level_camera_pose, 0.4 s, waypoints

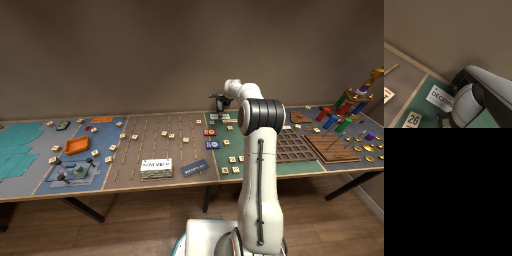R 192 638 805, -1 100 -6, -1 6 100, 45, tips 22 20 176, 21 112 177, 8 62 105, -14 57 94, -30 55 85. Base. Camera 1433, 0 70 72, 100 0 0
R548659451499600494499506600045t500500500i500500500m500500500r500500500l500500500 B500500500

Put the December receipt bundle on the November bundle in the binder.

R548662451499600494499506600045t501500500m500499500
